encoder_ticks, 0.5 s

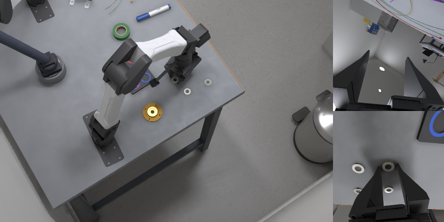R joints 15 21 104 52 90 -10, 373 -224 13, 6 2 -100, -41 91 0, 34. L joints -48 -58 167 10 27 -8, 280 324 109, 93 -29 -22, 22 93 -30, 75. Camera 34 -789 1574, 16 29 -95, 89 -45 1
2217,2289,3229,2635,3069,1938,34,1500,1386,3944,2167,2360,1953,75

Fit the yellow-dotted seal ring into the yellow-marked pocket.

2217,2289,3230,2635,3069,1938,22,1500,1386,3944,2167,2360,1953,75
